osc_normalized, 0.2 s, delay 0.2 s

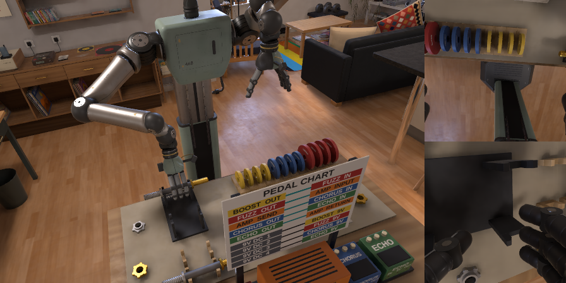R 504 -240 168, 38 0 -93, 93 1 38, 45, tips 0 -32 145, 23 31 147, 0 31 147, -23 31 147. L 461 153 498, 0 0 -100, 0 -100 0, 126, tips 0 76 145, 23 -74 147, 0 -74 147, -23 -74 147. Base. Camera 1326 -310 980, -78 21 -59, 32 95 -8

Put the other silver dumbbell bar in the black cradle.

[0.294, 0.016, -0.050, -0.005, -0.025, -0.001, 0.28, 0.000, 0.000, 0.000, 0.000, 0.000, 0.000, 0.000, 0.000, 0.000, 0.000, 0.000, 0.000, 0.000, 0.000, 0.000, 0.000, 0.000, 0.000, -1.00, 0.000, 0.000, 0.000, 0.000, 0.000, 0.000, 0.000, 0.000, 0.000, 0.000, 0.000, 0.000, 0.000, 0.000, 0.000]
